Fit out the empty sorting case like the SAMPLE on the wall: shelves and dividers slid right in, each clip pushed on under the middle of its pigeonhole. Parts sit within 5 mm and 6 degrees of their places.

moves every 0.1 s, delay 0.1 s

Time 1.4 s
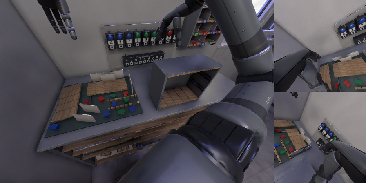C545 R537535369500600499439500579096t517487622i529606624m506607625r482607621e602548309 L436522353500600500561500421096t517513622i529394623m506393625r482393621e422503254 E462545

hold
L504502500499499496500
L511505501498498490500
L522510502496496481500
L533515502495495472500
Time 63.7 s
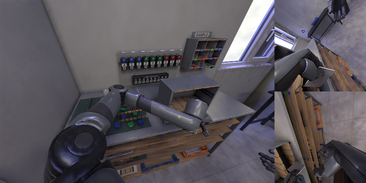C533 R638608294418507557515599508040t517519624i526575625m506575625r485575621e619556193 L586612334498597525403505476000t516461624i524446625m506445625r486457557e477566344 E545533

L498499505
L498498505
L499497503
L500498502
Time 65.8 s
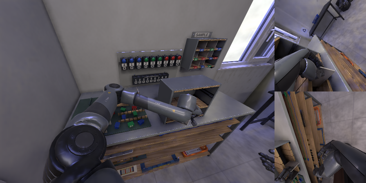C533 R638608294418507557515599508040t517519624i526575625m506575625r485575621e619556193 L583614351497595532403505476000t516461624i524446625m506445625r486457557e471565345 E545533

Lt501495499i500503499m500502499
L499500501t500501500i500499500m500499500
Lt500501500i500498500
Lt500502500i500498500m500498500
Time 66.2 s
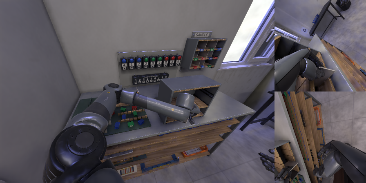C533 R638608294418507557515599508040t517519624i526575625m506575625r485575621e619556193 L582614353497594533403505476002t516463624i524445625m506444625r486457557e470564345 E545533

Lt500502500i500498500m500498500
Lt500505500i501494500m500494500r500501501
L500500500r500501505
Lt501503500m500497500r500503506
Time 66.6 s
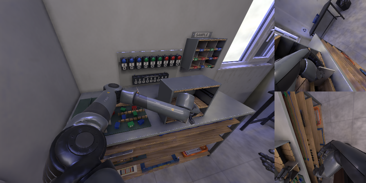C533 R638608294418507557515599508040t517519624i526575625m506575625r485575621e619556193 L582614353497594533403505476009t516466624i525441625m506440625r487458557e470564345 E545533

Lr500502507
Lr500501505
Lt500500499r500500504
L500500499
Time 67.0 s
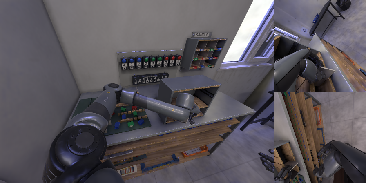C533 R638608294418507557515599508040t517519624i526575625m506575625r485575621e619556193 L582614353497594533403505476013t517468624i525438625m506438625r487460565e470564345 E545533

L501500494
L503500488i500500499
L505500479501500501500e509499500
L506501473505501502500
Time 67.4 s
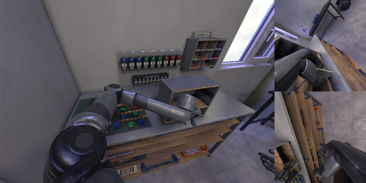C533 R638608294418507557515599508040t517519624i526575625m506575625r485575621e619556193 L583614349497594533403505476013t517468623i525438625m506438625r487460567e471565345 E545533

L503503479514502507500
L500506489523503512500
L499507494527504514500
L498508496528504515500
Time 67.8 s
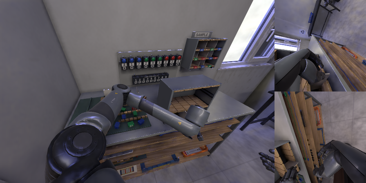C533 R638607294418507557515599508040t517519624i526575625m506575625r485575621e619556193 L583615343485579560402496481013t517468623i525438624m506438625r487460567e483565344 E545533

L498508496528504515500e530499492
L498509496528505514500e529499491
L497509496528505514500e527501490
L496510498527504514500e526503489
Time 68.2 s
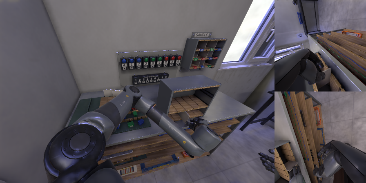C533 R638608294418507557515599508040t517519624i526575625m506575625r485575621e619556193 L582618342477542588403482483013t517468623i525438624m506438625r487460567e495566340 E545533

L496508505523503512500
L495506512517502509500
L494503520509501505500
L493501526
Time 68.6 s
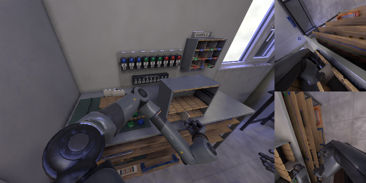C533 R638608294418507557515599508040t517519624i526575625m506575625r485575621e619556193 L580620346477515596405474481013t517468623i525438624m506438625r487460567e500566338 E545533

L492500529
L492500528
L494500524e487492506
L496500518
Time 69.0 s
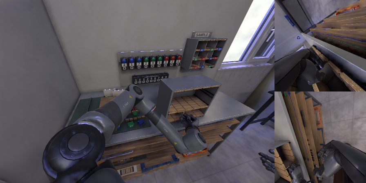C533 R638608294418507557515599508040t517519624i526575625m506575625r485575621e619556193 L577620358476514596405474481013t517468623i525438624m506438625r487460567e495564340 E545533

L498500512
L498500507
hold
L498500503
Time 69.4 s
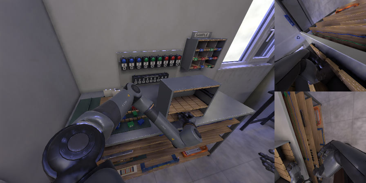C533 R638608294418507557515599508040t517519624i526575625m506575625r485575621e619556194 L576620362477514596405474481013t517468623i525438624m506439624r487460567e492563342 E545533

hold
hold
L500500495
L502500487
L504500473
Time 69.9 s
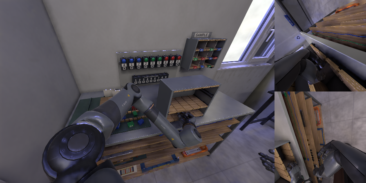C533 R638608294418507557515599508040t517519624i526575625m506575625r485575621e619556194 L576620362477514596405474481013t517468623i525438624m506439625r487460567e492563342 E545533

L501498464501500499500t500504501i500497501m500496500
L482494466505499496500t500504500i500497500e501504499
L459490476508498493500m500497500e486501505
L445489484509497491500i500499500e475499509
